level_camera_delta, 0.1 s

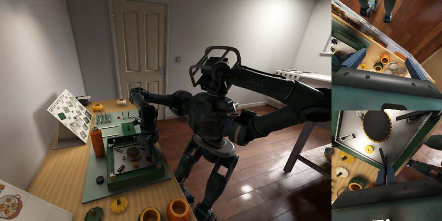R -67 476 553, 0 100 0, 43 0 90, 4. L 182 292 497, 0 100 0, 67 0 -74, 110. Base. Camera 618, 1 42 91, 100 -2 0

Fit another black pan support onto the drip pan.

R500500501500500500496
